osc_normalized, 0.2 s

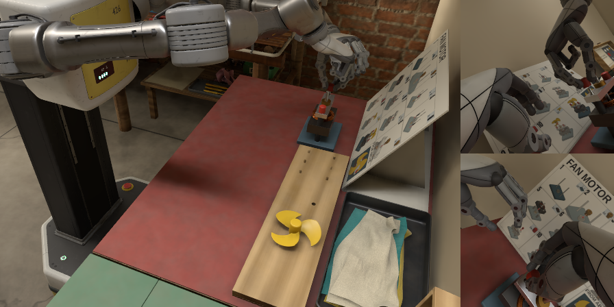R 661 210 140, 0 0 -100, 93 38 0, 8, tips 16 37 134, 26 61 136, 7 63 135, -11 46 60. L 690 326 119, 45 -58 -69, -54 43 -72, 39, tips 14 -23 134, 25 -79 136, 7 -79 135, -11 -80 132. Base. Camera 785 -778 677, -30 72 -63, 92 39 1

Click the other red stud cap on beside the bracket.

[-0.004, -0.001, -0.016, 0.000, 0.000, 0.000, 1.00, 0.000, 0.000, 0.000, 0.000, 0.000, 0.000, 0.000, 0.000, 0.000, 0.000, 0.000, 0.000, 0.000, 0.000, 0.000, 0.000, 0.000, 0.000, 0.24, 0.000, 0.000, 0.000, 0.000, 0.000, 0.000, 0.000, 0.000, 0.000, 0.000, 0.000, 0.000, 0.000, 0.000, 0.000]
